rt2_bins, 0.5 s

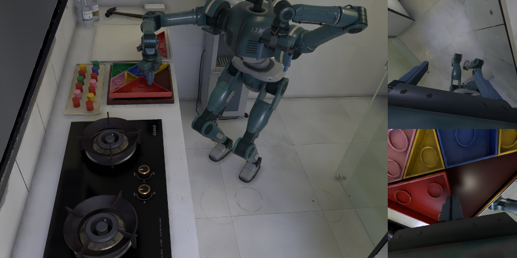R 502 -239 55, 1 0 -100, -100 0 -1, 3. L 329 256 294, 0 0 -100, 0 -100 0, 110. Base. Camera 1493 732 1021, -60 -43 -67, -62 78 6

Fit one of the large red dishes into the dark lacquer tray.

0 128 126 115 128 128 128 255 128 128 128 128 128 128 0 128 128 128
